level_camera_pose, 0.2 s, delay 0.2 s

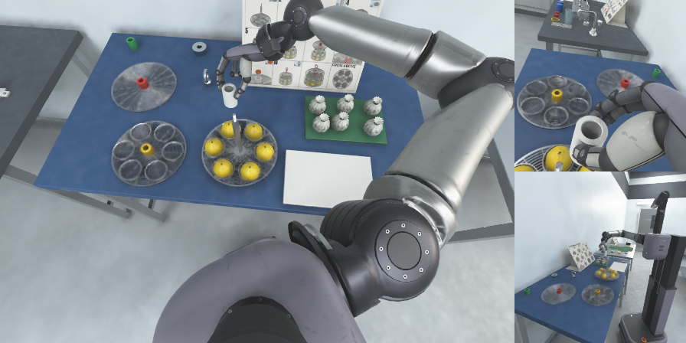R -63 389 364, -33 82 -46, -82 0 57, 25, tips 13 20 104, 20 57 105, 5 58 105, -8 36 47. Base. Head -24 67. Camera 643, 0 92 39, 100 0 0
R484597341467582454418500557025t500500500i500500500m500500500r500500500 B500500500 E500500

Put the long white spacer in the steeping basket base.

R486596334471582451413500550010t501516496i499493498m500491497
